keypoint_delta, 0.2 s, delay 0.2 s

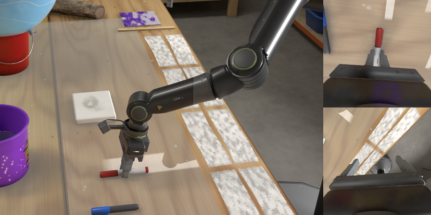R 79 640 1802, 0 100 0, 54 0 84, 110. L -78 891 1103, -20 98 -5, -23 0 97, 16. Camera 906, 1 53 85, 100 -3 0

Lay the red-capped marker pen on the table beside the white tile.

R500500500500500500500500500 L500491500504499485496499516
